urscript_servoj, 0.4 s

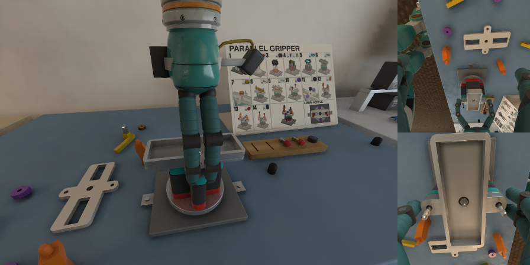R joints 87 40 -70 111 -95 91 88, 379 -38 121, -1 0 -100, -100 -1 1, 105, tips 0 -63 145, 12 59 147, -12 59 147. L joints 75 97 -55 128 -65 74 45, 344 254 224, 0 -30 -95, 100 -7 3, 126, tips 0 75 145, 12 -74 147, -12 -74 147. Torso joints 474. Base. Head -9 30. Camera 197 -15 251, 85 -14 -51, -16 -99 0
servoj([1.5218, 0.7005, -1.2264, 1.9423, -1.6593, 1.5861, 1.5364]) # right
rq_move(43) # right
set_thumb([0.000, -0.063, 0.145]) # right
set_index([0.012, 0.059, 0.147]) # right
set_middle([-0.012, 0.059, 0.147]) # right
servoj([1.3039, 1.6845, -0.9524, 2.2299, -1.1381, 1.2953, 0.7887]) # left
rq_move(0) # left
set_thumb([0.000, 0.075, 0.145]) # left
set_index([0.012, -0.074, 0.147]) # left
set_middle([-0.012, -0.074, 0.147]) # left
set_torso([0.474])
set_base([0.000, 0.000, 0.0000])
set_head([-0.1623, 0.5320])

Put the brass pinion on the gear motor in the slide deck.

servoj([1.5816, 0.7198, -1.1957, 1.9494, -1.5872, 1.6158, 1.5431]) # right
set_thumb([0.000, -0.062, 0.145]) # right
set_index([0.012, 0.060, 0.147]) # right
servoj([1.3051, 1.6861, -0.9512, 2.2307, -1.1371, 1.2956, 0.7888]) # left
set_base([0.000, 0.000, 0.0001])
set_head([-0.1600, 0.5317])
